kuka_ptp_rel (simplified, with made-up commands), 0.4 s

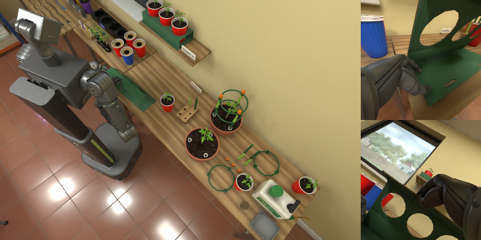R joints -20 30 -62 120 -109 -69 101, 299 -68 929, 90 -1 -44, 44 0 90, 0, tips 14 34 104, 17 46 104, 4 45 105, -11 43 102, -23 42 92. L joints 14 33 -54 93 76 -30 3, 375 9 774, -32 -62 -71, -88 47 -1, 25, tips 13 -15 104, 12 -66 106, 5 -37 62, -8 -34 55, -18 -33 50. Torso joints 784. Base. Camera -323 -782 2091, 41 16 -90, 42 -91 3

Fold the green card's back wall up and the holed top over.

R: PTP_REL {A1 -2.50, A2 -1.46, A3 2.08, A4 -1.35, A5 -3.33, A6 1.07, A7 1.94}
L: PTP_REL {A1 0.03, A2 0.07, A3 -0.02, A4 0.09, A5 -0.03, A6 0.00, A7 0.09}
L: GRIP(30.7)
L: SET_thumb({thumb_x 1.1, thumb_y 1.6, thumb_z 0.1})
